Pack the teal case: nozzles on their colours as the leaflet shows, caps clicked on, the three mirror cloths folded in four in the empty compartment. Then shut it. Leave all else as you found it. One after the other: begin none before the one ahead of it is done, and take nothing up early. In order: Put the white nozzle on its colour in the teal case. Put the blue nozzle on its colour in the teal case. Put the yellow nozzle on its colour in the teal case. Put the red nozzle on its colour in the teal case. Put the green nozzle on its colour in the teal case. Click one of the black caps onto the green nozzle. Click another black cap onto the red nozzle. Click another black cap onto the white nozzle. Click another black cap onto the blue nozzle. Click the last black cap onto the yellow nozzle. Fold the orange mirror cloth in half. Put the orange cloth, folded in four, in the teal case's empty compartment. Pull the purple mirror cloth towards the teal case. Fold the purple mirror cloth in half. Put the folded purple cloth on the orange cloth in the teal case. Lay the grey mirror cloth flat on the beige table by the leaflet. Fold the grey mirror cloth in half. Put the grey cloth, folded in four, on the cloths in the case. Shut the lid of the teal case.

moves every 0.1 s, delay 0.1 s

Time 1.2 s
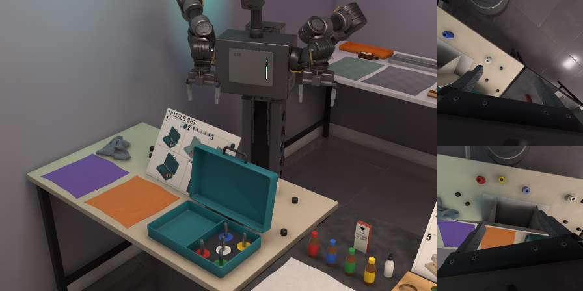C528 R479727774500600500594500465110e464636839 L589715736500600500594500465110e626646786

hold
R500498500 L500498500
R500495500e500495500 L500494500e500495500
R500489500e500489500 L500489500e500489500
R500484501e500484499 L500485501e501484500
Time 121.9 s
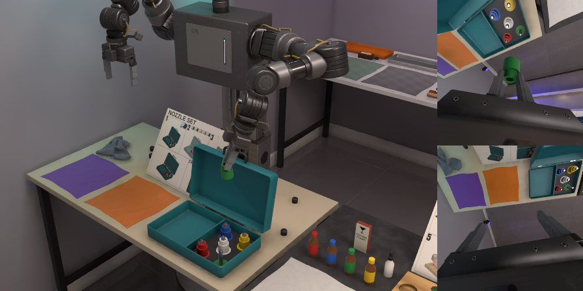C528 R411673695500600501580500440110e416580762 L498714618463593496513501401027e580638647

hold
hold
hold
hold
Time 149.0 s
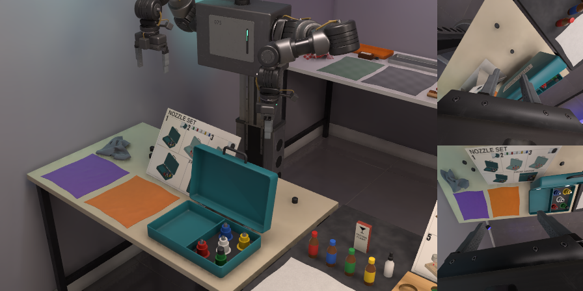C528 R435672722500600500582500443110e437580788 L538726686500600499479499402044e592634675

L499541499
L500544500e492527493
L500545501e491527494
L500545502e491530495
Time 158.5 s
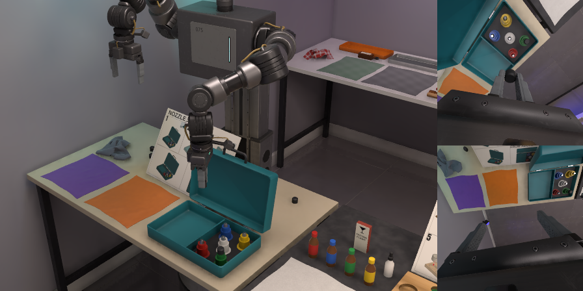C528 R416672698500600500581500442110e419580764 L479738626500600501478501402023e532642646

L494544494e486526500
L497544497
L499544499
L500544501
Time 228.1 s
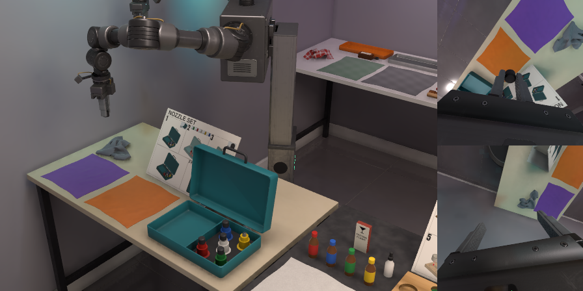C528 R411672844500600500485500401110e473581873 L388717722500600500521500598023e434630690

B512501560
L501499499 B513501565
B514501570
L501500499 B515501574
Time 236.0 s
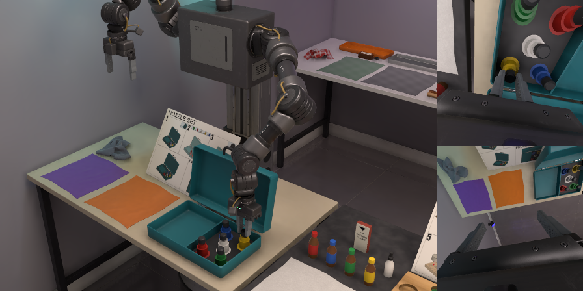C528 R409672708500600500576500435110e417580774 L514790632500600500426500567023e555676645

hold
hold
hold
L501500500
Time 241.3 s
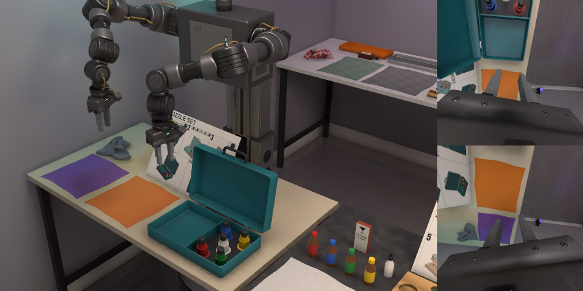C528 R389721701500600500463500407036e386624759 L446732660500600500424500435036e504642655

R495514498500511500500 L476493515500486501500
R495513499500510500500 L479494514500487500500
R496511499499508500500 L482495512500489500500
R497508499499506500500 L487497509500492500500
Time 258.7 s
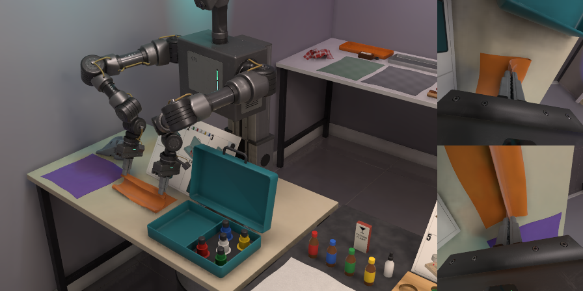C528 R396795743477594476437467430003e366694785 L437796706478594476437467430003e461695672

R506518507 L506518506
R503516505 L503515504
R502512502 L503513502
R501509501 L502509501
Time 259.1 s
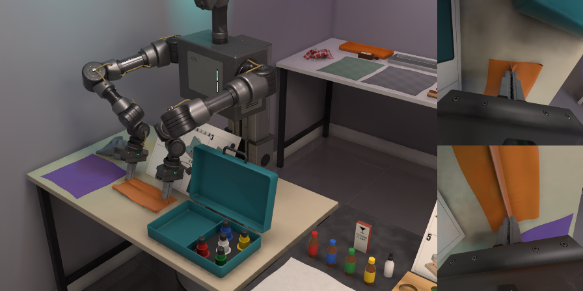C528 R399803746477594475437466430003e367701785 L439803708478594475437467430003e459702675

R501505501 L501505500
hold
hold
hold
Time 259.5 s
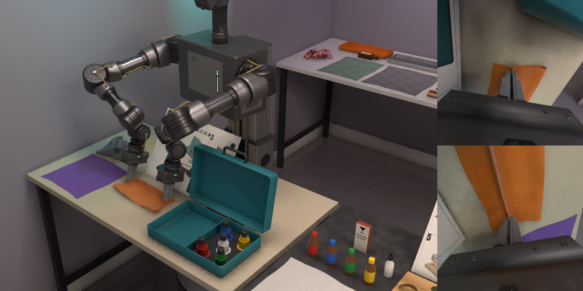C528 R399805746477594475437466430003e367704785 L439805708478594475437467430003e460704675

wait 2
R501498501500500501511 L502498502500500500511
R502496503500500500519 L503496503500500500519
R504495504500500500500 L503495504
R504495504500501500522 L503495505499500500511
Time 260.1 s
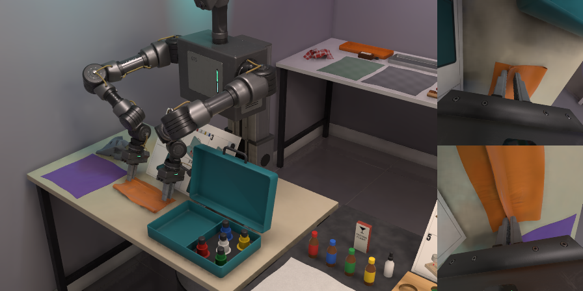C528 R399804747477594475437466430011e367703785 L440804708478594475437467430022e459704675

R504495504 L504495505
R503495504500500500511 L504495504500500500511
R503496504 L504496504
R503496503 L503496504
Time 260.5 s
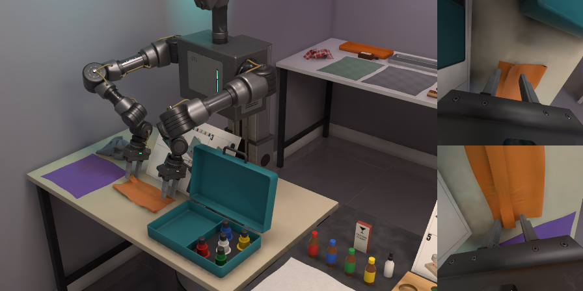C528 R401802748477594475437466431044e368702784 L442802710477594475437466431044e458703677

R502497502
R501499501
hold
hold
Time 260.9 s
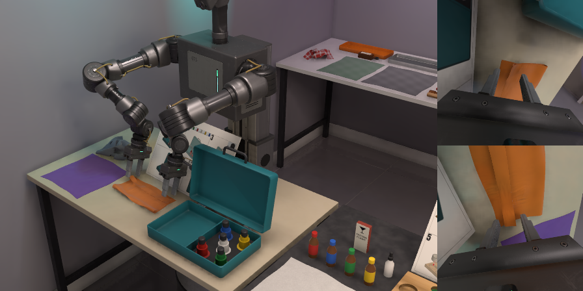C528 R402800749477594475437466430044e368701783 L442801711477594475437466430044e457702678

hold
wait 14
R501500499501500499490 L499500501502500499490
R502500498503500498500 L497500501503500498500
R502499496505500496500 L495500501504500496500
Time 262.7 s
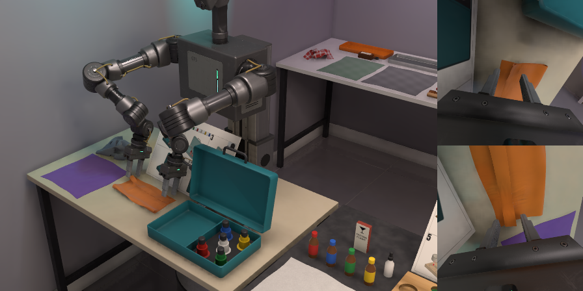C528 R402801749477594476436467430044e368701783 L442801711478595476436467430044e458702677

R503499495505500495500 L494500501505500495500
R503500496506500495500 L493500502506500495500
R504500496506500495500 L493500503507500495500e506496492
R504499495506500494500 L493499502507500495500e505496494
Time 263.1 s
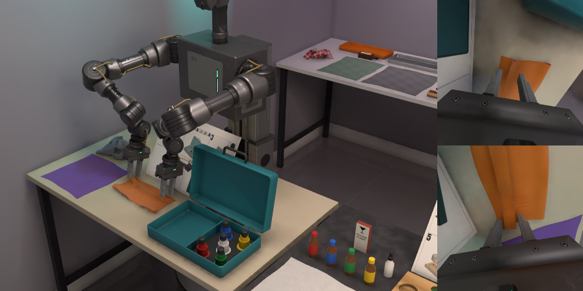C528 R403801747485598484434478428034e368699782 L439801712486598483434478428034e461701673

R504499494507500494500 L493499501507500495500e505495493
R503500495507500494500 L492500502507500494500e504499495
R504499495506500494500 L492499503507500494500
R503500496506500494500 L495500502506500495500
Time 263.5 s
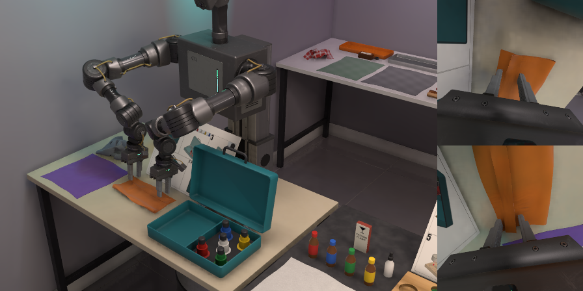C528 R405800745493599493433489426034e369698781 L436801713493599492433490427034e462700671

R503501497506499495500 L496501502506500496500
R502505498 L497504502504500497500
R502508498501500499500 L497507501
R501508499 L498508500
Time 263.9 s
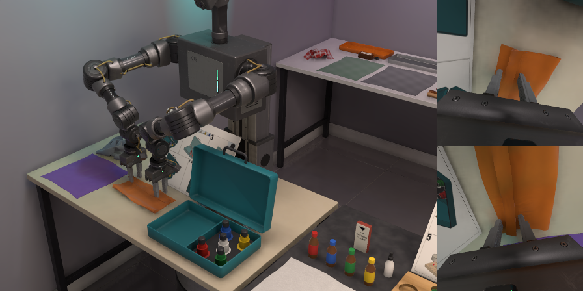C528 R406801744499600500433499425034e370698779 L434801714500600500433500426034e463701670

R500505500 L499506500
R500503500
R500501500
hold
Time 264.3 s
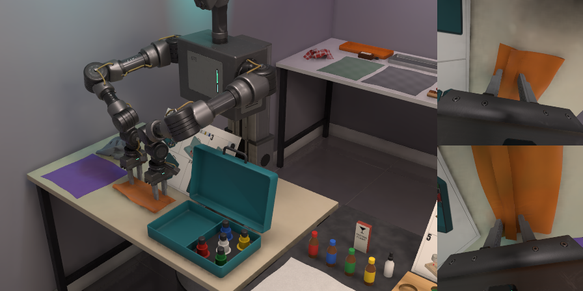C528 R406804743500600500433500426034e370700779 L434804714500600500433500426034e463703671

hold
R500502500 L500502500
R500504500 L500504500
R500504500 L501505500
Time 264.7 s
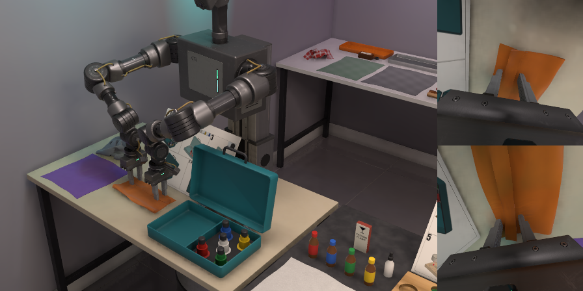C528 R406804743500600500433500426034e370701779 L434805714500600500433500426034e463703671

R500502500 L500503500
R500501500 L500502500
hold
hold
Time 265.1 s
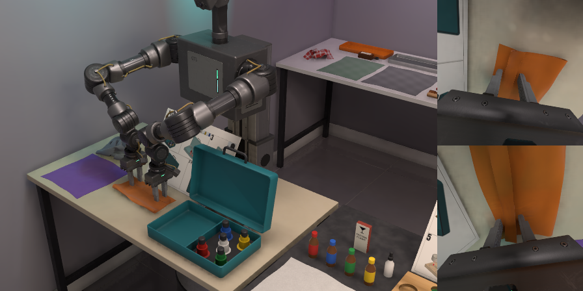C528 R406805743500600500433500426034e370701779 L434806714500600500433500426034e463704671

hold
R501500501 L501500501
R502500503 L502500502
R502500503 L502500503
R502500503 L502499503
R502499502
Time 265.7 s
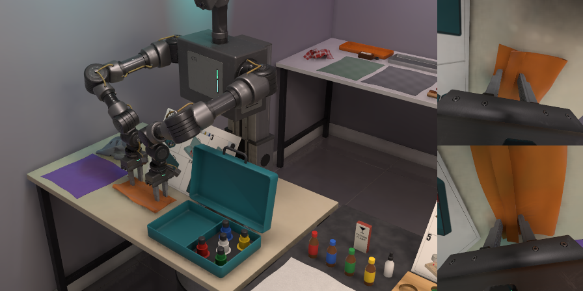C528 R406805744500600500433500426034e370702779 L435806715500600500433500426034e463704671

R502498502 L501498501
R502497502 L501497502
R502497502 L502497502
R502496502 L502496502
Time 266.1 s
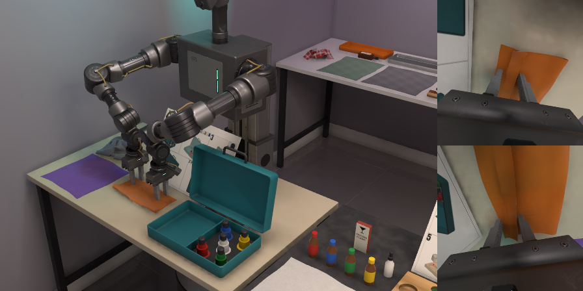C528 R407805745500600500433500426034e370701779 L435805715500600500433500426034e463704671

R502495502 L502495502
R502495502e500493498 L502495502
R502495502 L502495502
R503495503 L503494503
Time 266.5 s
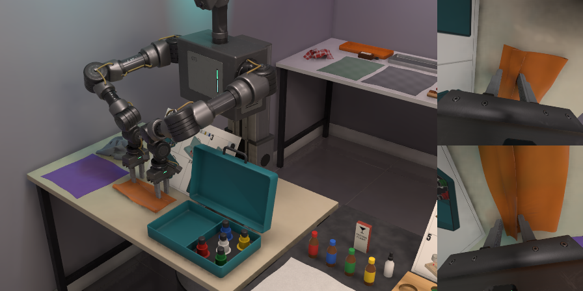C528 R408803746500600500433500426034e370700779 L436803716500600500433500426034e462703671

R503496504 L503494504
R503496504 L503495504
R503496504 L504495504
hold
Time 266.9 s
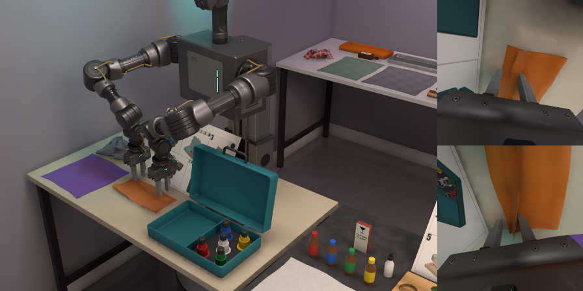C528 R409801747500600500433500426034e370698779 L437801718500600500433500426034e462702671

hold
L500500500
hold
hold
R502500502
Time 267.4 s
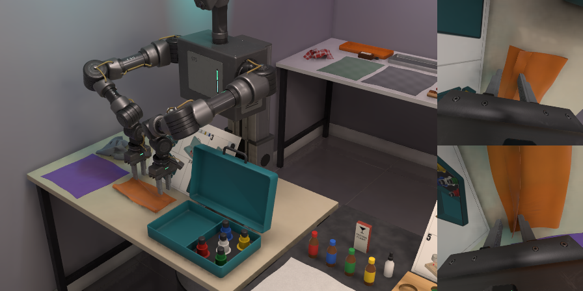C528 R410801748500600500433500426034e370698779 L438800718500600500433500426034e462701671

R504500504500500500494
R504501504
R503502504500500500488
R503503503
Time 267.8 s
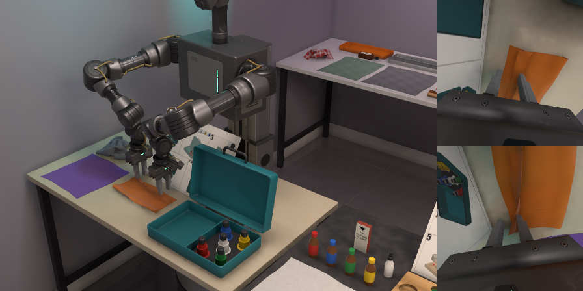C528 R411801749500600500433500426023e370698779 L438800718500600500433500426034e462701671

R503504503500500500494
R502505503
R502505502
R502506502
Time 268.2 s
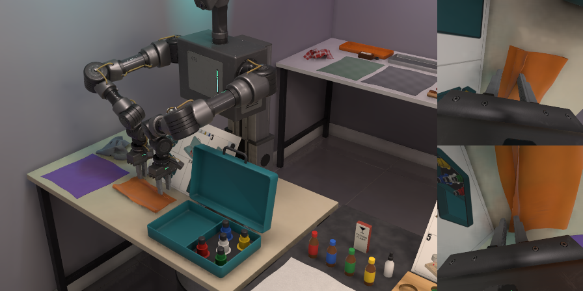C528 R412803750500600500433500426016e370700779 L438800718500600500433500426034e462701671

R502506502
R501505501
R501503501
hold
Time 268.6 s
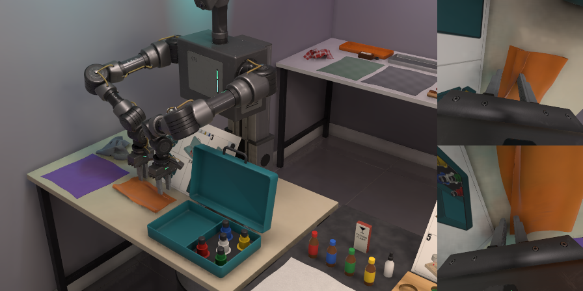C528 R413805751500600500433500426016e370702779 L438800718500600500433500426034e462701671

hold
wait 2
L499500499
L499499497
L498499495
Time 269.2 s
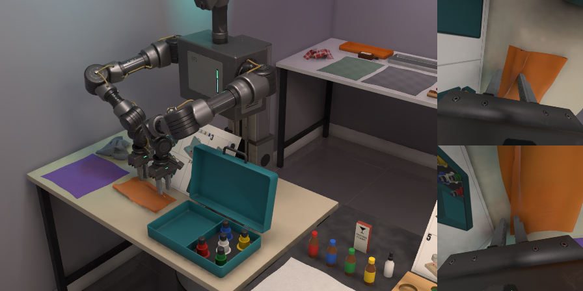C528 R413805751500600500433500426016e370702780 L438800718500600500433500426034e462701671

L498499494
L497499494
L497500494e502496497
L498503495e501499499
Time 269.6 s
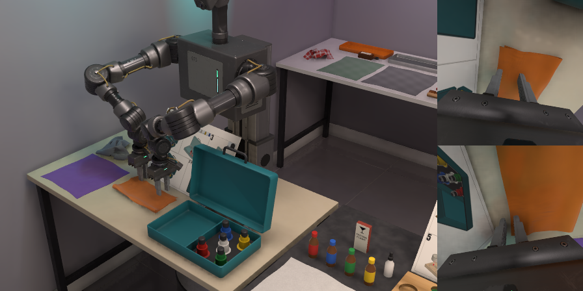C528 R413805751500600500433500426016e370702780 L436800715500600500433500426034e463701670

L499505497e501501499
L500507499
L500507500
L502506502
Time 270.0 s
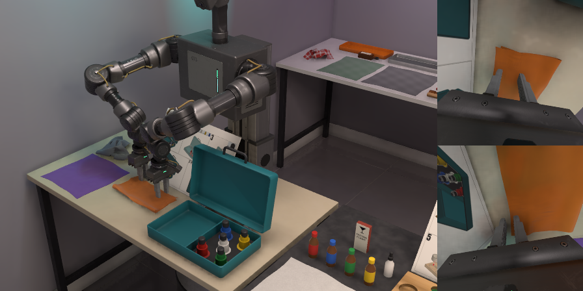C528 R413805751500600500433500426016e370702780 L436802714500600500433500426034e463701670

R500500500 L504504504
L505501506
R500500500 L505499506
L505498506
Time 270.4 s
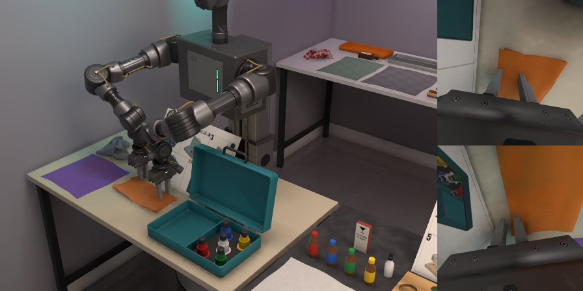C528 R413805751500600500433500426016e370702780 L438803716500600500433500426034e463703671

L505498506
L505497506
L504498506
L504499505
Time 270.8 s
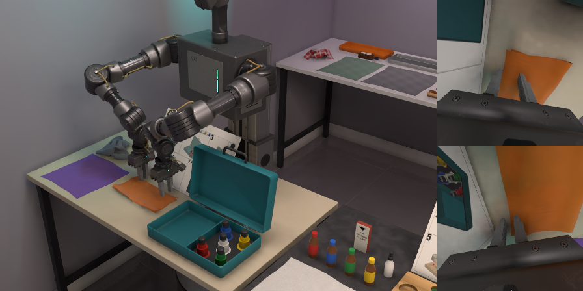C528 R413805751500600500433500426016e370702780 L440802718500600500433500426034e463703671

L504499504
L503499503
L502500502
hold
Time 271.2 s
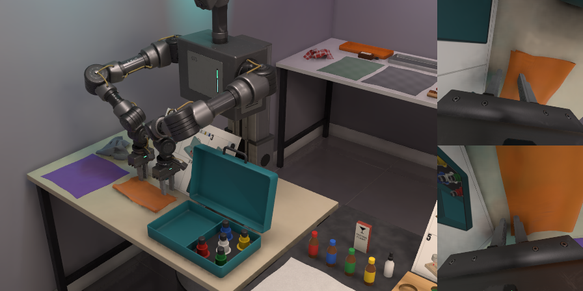C528 R413805751500600500433500426016e370702780 L441802720500600500433500426034e462703672

L501500501
hold
hold
L501501501500499500494
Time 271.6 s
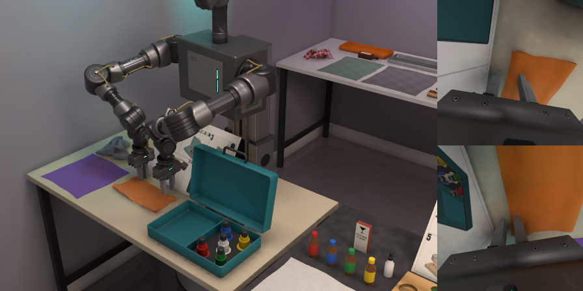C528 R413805751500600500433500426016e370702780 L441802720500600500433500426034e462703672

L502502502500499500488
L502503502
L502503502500500500489
L501503501
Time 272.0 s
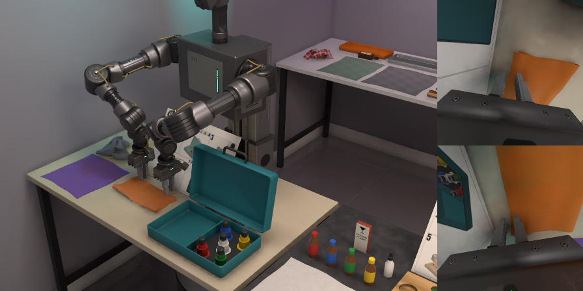C528 R413805751500600500433500426016e370702780 L442803721500600500433500426016e462704672

L501503501
L501503501
L501503501
hold
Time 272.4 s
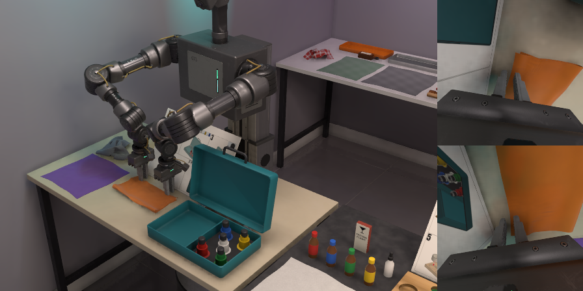C528 R413805751500600500433500426016e370702780 L442805721500600500433500426016e462705672

hold
hold
R500496500 L499493499
R499492499 L498486498
R499489498 L496480497
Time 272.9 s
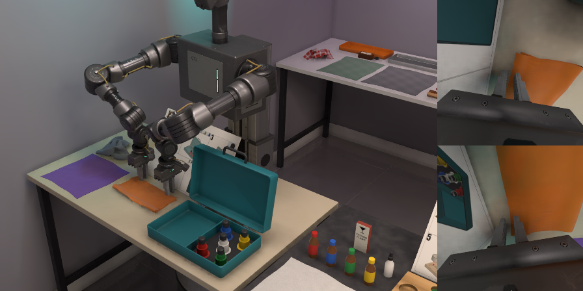C528 R412804751500600500433500426016e370701780 L442803721500600500433500426016e462703672

R498486498 L494477497500501500530e499479496
R496485498 L492482497500506500500e498481498
R494485498500500500540 L492488498500511500500e497486501
R490486499500500500540 L492492498500513500500
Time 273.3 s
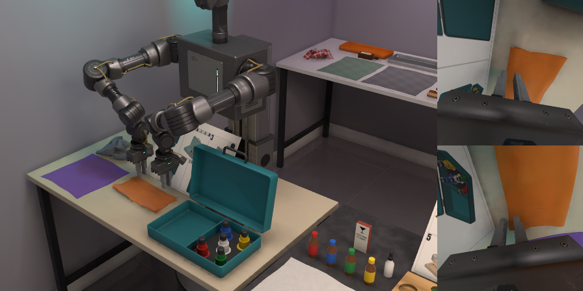C528 R411799750500600500433500426016e369697780 L440795720500600500431500428021e462697671

R487489500500500500540 L491493498500514500500
R485491500500500500540 L490493497500515500500
R485492500500500500540 L489492497500515500500
R484492499500500500540 L489491497500515500500
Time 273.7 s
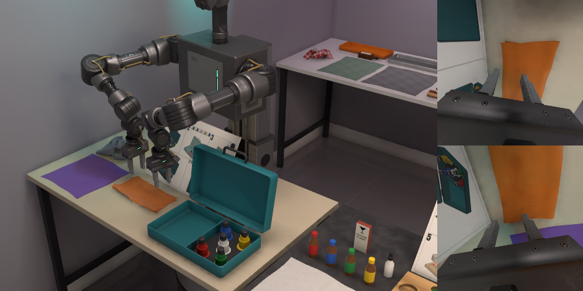C528 R406794750500600500433500426057e367693783 L436792719500600500417500444046e460693672

R485493500501500500528 L489491497500515500500
R484493500 L488491497500515500500
R484492500500500500500 L489491497500515500500
R484492500 L489491497500515500500
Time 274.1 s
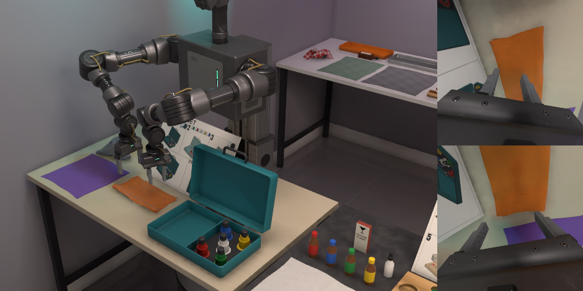C528 R400791750500600500433500426100e365689788 L431788718500600500407500464046e459689673

R484493500 L489491497500515500500
R485493500 L489492497500515501500e497488505
R484492500 L491493498500515500500
R484492500 L492495498500515500500
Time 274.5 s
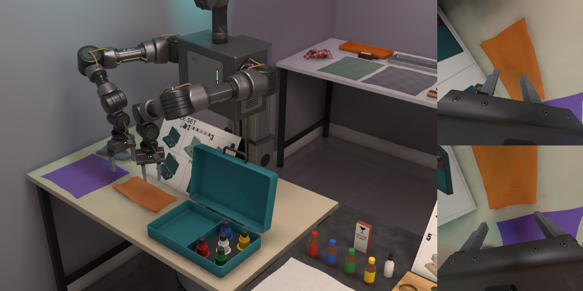C528 R393788750500600500433500426100e363686792 L426785717500600500401500486046e458684675

R484493500 L493496500500515500500
R484493500 L493496500500515500500
R484492500 L492497501500515500500
R484493500 L492498502500515500500
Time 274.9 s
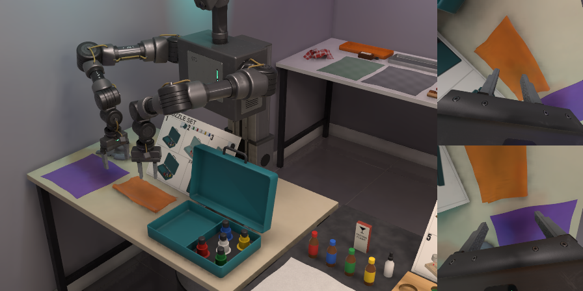C528 R386785751500600500433500426100e361683796 L423783717500600500400500509046e457682677

R484495500 L492499503500515500500
R483496500 L492499503500515500500
R483497500e498494506 L492500504500515501500
R482498500e499494504 L492500505500515501500
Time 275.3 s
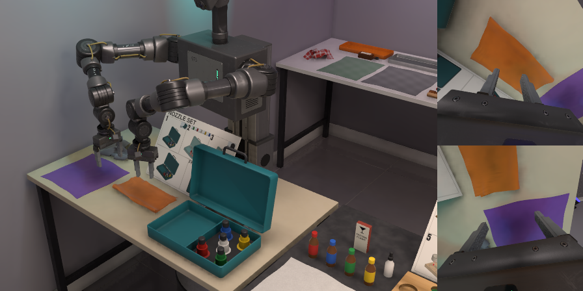C528 R379782751500600500433500426100e360681799 L419782718501600500405501531046e455680680

R482498499 L493500504500515500500
R483499500 L494501504500515500500
R483500500 L494501504500514500500
R485500500 L495501503500513500500
